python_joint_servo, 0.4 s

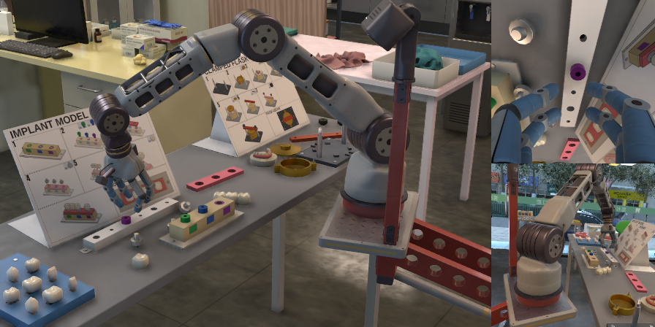R joints -35 45 76 -14 71 52, 837 314 77, -3 -29 -96, 98 -18 3, 34, tips 19 -25 147, 18 25 147, -18 24 147, -18 -24 147. Torso joints 369. Base. Camera 82 1785 826, 28 -88 -37, -95 -30 0
arm.servo_j([-0.617, 0.777, 1.325, -0.240, 1.247, 0.908])
arm.gripper.move(0.034)
arm.move_thumb(0.019, -0.025, 0.147)
arm.move_index(0.018, 0.025, 0.147)
arm.move_middle(-0.018, 0.024, 0.147)
arm.move_ring(-0.018, -0.024, 0.147)
torso.move(0.369)
base.move(0.000, 0.000, 0.000)

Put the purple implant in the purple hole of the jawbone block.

arm.servo_j([-0.619, 0.821, 1.275, -0.260, 1.264, 0.793])
arm.move_middle(-0.018, 0.024, 0.146)
arm.move_ring(-0.018, -0.024, 0.146)
